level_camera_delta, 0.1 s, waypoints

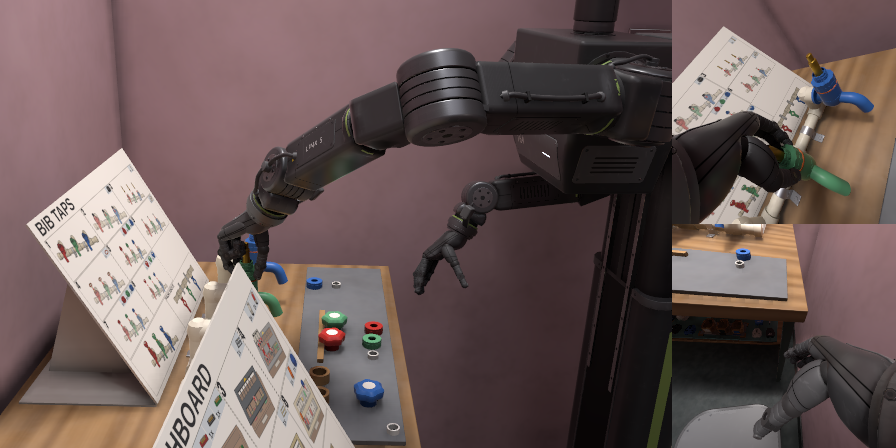R 231 595 1328, 8 84 -53, -88 31 36, 81, tips 13 -10 103, 18 89 104, 3 90 105, -11 90 102, -24 88 86. L -132 451 1053, 2 100 -1, 85 -2 -52, 27, tips 12 -19 104, 21 -58 105, 4 -60 105, -8 -35 48, -18 -34 43. Camera 570, 1 33 94, 100 -3 0

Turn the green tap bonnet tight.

R501500500500500500500 L498500500502591501485t503471490i497517495m500512496r499499499l500500500
